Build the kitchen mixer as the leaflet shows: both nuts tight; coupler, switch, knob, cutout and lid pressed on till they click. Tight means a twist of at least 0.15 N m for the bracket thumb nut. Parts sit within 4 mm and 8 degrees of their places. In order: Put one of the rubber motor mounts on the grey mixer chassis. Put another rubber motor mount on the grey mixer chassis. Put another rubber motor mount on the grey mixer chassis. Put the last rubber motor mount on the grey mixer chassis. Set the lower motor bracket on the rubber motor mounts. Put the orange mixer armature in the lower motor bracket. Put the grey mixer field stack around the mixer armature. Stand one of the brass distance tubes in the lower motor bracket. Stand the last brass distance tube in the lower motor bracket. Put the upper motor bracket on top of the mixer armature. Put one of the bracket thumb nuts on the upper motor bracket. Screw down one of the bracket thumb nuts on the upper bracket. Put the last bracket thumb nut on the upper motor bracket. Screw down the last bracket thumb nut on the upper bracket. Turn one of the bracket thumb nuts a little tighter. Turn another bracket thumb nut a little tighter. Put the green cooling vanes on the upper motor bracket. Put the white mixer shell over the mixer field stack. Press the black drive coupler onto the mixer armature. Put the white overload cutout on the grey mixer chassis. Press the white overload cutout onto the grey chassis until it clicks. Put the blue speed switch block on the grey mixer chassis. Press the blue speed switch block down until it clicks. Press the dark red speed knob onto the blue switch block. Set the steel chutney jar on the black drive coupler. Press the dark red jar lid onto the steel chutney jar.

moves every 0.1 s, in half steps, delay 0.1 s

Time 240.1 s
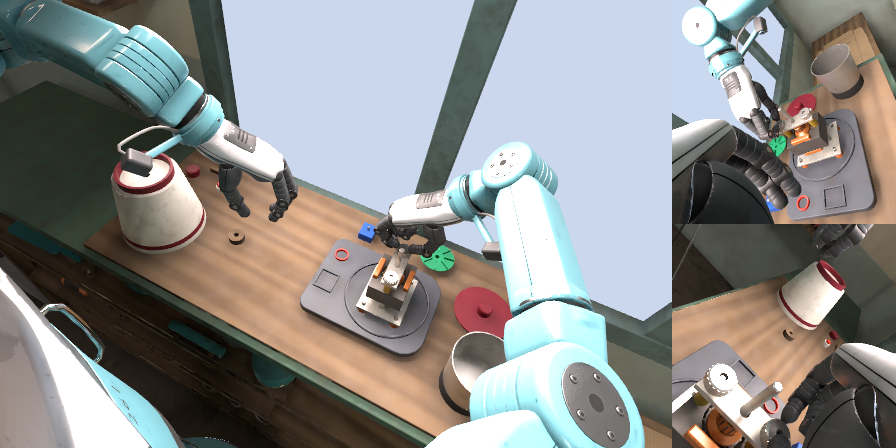C549 R540631343500600501411500546005t517533605i518562607m506543574e551583268 L483608341500600500400500495026t515473624i523433625m507432625e397565378

R505510496501606502500
R503510497501596502500t501500502
R503506497503580501500
R501500497503556501500t501499502
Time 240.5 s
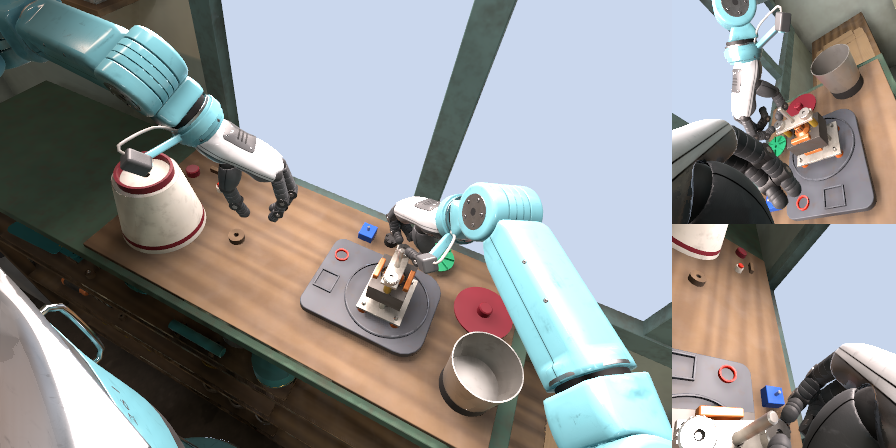C549 R540631343500600501463500593005t517533606i518562608m506543574e560582251 L483608341500600500400500495026t515473624i523433625m507432625e397565378

R501496497500516500500
R499498498500464500500i499498501
R500498500500426500500i500498500
R500500500500408500500
